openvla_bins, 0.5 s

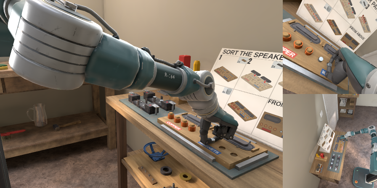R 208 144 620, 0 94 33, 87 -16 46, 4, tips 18 33 106, 18 59 109, 6 45 63, -11 43 56, -22 42 51. Base. Camera 334, 0 -96 -28

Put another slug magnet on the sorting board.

128 127 127 128 128 128 15 128 121 131 126 138 133 128 128 128 128 128 128 128 128 128 128 128 128
